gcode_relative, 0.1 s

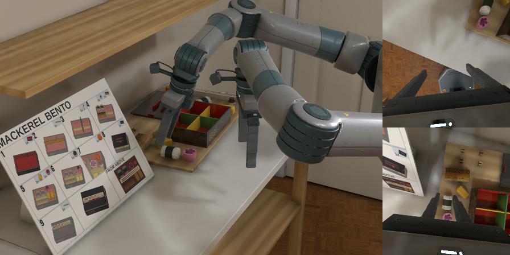R 725 -90 79, 29 -14 -95, -44 -90 0, 42. L 516 84 124, 0 0 -100, 0 -100 0, 128. Base. Camera 755 1481 880, -6 -90 -44, -100 7 0

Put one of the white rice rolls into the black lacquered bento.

T1 G91 G1 X-4.9 Y1.4 Z1.0 A0.0 B0.0 C0.0 S48.7
